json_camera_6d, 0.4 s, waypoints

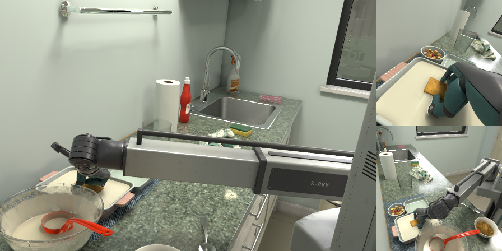R -314 184 1058, -43 79 43, 36 -28 89, 16, tips 17 22 105, 17 73 105, 6 34 78, -9 30 70, -18 31 62. Camera 585, 8 -94 -33
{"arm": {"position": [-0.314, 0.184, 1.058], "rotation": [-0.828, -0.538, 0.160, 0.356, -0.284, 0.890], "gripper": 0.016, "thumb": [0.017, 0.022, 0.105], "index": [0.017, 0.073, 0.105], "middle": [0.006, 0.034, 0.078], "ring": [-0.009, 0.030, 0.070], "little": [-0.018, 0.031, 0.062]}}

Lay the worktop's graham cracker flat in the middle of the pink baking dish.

{"arm": {"position": [-0.314, 0.184, 1.058], "rotation": [-0.828, -0.538, 0.160, 0.356, -0.284, 0.890], "gripper": 0.016, "thumb": [0.018, 0.022, 0.105], "index": [0.017, 0.074, 0.105], "middle": [0.006, 0.034, 0.078], "ring": [-0.009, 0.030, 0.070], "little": [-0.017, 0.031, 0.062]}}
